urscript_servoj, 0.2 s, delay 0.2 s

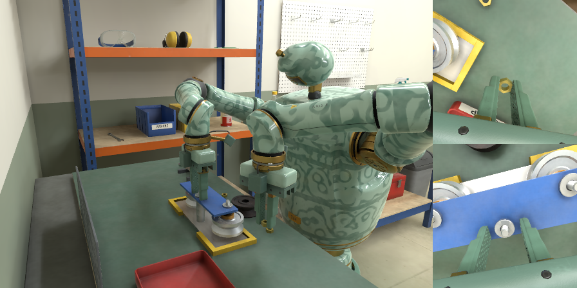R joints 124 9 -102 85 -98 100 -137, 499 10 109, -1 2 -100, 2 100 2, 40. L joints 144 47 -123 120 141 -92 108, 439 216 111, 0 0 -100, -32 95 0, 16. Torso joints 235. Base. Camera 822 716 446, -45 -85 -26, -88 47 0
servoj([2.1595, 0.1524, -1.7836, 1.4890, -1.7075, 1.7369, -2.3827]) # right
rq_move(162) # right
servoj([2.5193, 0.8158, -2.1528, 2.0894, 2.4623, -1.6025, 1.8844]) # left
rq_move(217) # left
set_torso([0.235])
set_base([0.000, 0.000, 0.0000])

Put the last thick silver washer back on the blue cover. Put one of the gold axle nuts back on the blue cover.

servoj([2.2220, 0.1708, -1.7627, 1.4985, -1.6776, 1.7910, -2.4081]) # right
servoj([2.5325, 0.8038, -2.1470, 2.0763, 2.4878, -1.6146, 1.8846]) # left
rq_move(254) # left
